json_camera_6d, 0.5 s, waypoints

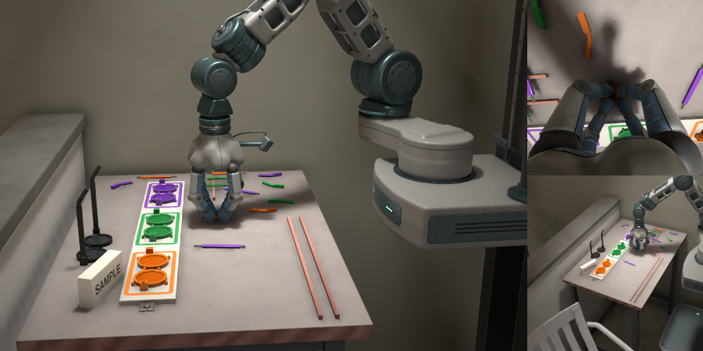R -91 68 1337, 0 95 31, -70 22 -68, 18, tips 0 -19 157, 18 0 157, 0 18 157, -18 0 158. Base. Camera 494, 0 -95 -31
{"arm": {"position": [-0.091, 0.068, 1.337], "rotation": [0.715, 0.214, -0.666, -0.699, 0.222, -0.680], "gripper": 0.018, "thumb": [0.000, -0.019, 0.157], "index": [0.018, 0.000, 0.157], "middle": [0.000, 0.018, 0.157], "ring": [-0.018, 0.000, 0.158]}, "base": [0.000, 0.000, 0.000]}

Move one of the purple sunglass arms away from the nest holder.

{"arm": {"position": [-0.091, 0.059, 1.334], "rotation": [0.715, 0.214, -0.665, -0.699, 0.221, -0.680], "gripper": 0.019, "thumb": [0.000, -0.019, 0.158], "index": [0.019, 0.000, 0.158], "middle": [0.000, 0.019, 0.157], "ring": [-0.018, 0.000, 0.158]}, "base": [0.000, 0.000, 0.000]}
